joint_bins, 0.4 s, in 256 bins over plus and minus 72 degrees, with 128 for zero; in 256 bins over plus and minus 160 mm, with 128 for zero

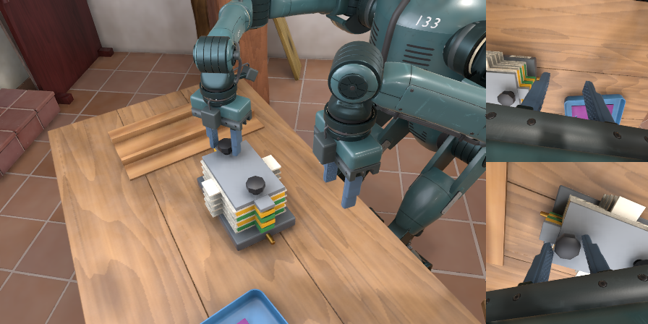R joints 97 6 -87 58 -86 97 -158, 557 -21 130, 1 -1 -100, -51 86 -1, 45. L joints 107 47 -87 92 -78 104 -144, 479 245 196, 0 0 -100, 18 98 0, 51. Torso joints 244. Base. Camera 800 568 671, -32 -66 -68, -87 48 -7

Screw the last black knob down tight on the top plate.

128 128 128 128 128 128 123 11 128 128 128 128 128 128 128 118 128 128 128 128
